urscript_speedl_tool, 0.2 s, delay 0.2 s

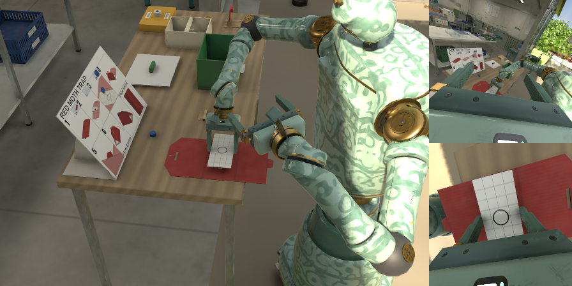R 4 1148 1253, -4 94 -33, -99 1 15, 79. L 82 690 882, -39 7 92, 91 -12 40, 110. Base. Camera 1201, -1 67 74, 100 2 0

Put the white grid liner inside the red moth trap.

speedl(in_tool([-0.013, 0.001, 0.037, 0.00, 0.00, 0.00]), a=5) # right
rq_move(80) # right
speedl(in_tool([0.000, 0.000, 0.000, 0.00, 0.00, 0.00]), a=5) # left
rq_move(0) # left
set_base([0.000, 0.000, 0.00])
